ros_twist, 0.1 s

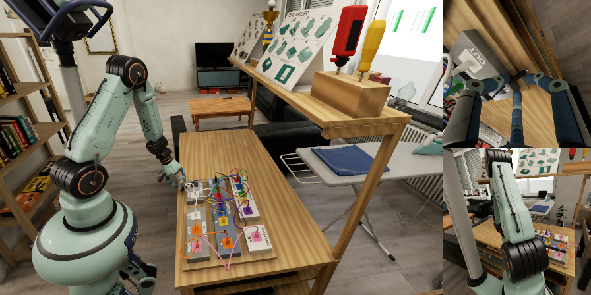R 281 264 878, 34 -3 -94, -40 90 -18, 31, tips 0 -24 147, 21 12 147, -20 11 147. Base. Camera 358 -597 1580, 13 86 -50, 99 -15 0

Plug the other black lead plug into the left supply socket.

twist: {linear: {x: 0.000, y: 0.000, z: 0.000}, angular: {x: 0.00, y: 0.00, z: 0.00}}
gripper: {position: 0.031}
thumb: {thumb_x: 0.000, thumb_y: 0.000, thumb_z: 0.000}
index: {index_x: 0.000, index_y: 0.000, index_z: 0.000}
middle: {middle_x: 0.000, middle_y: 0.000, middle_z: 0.000}
cmd_vel: {linear: {x: 0.000, y: 0.000}, angular: {z: 0.00}}
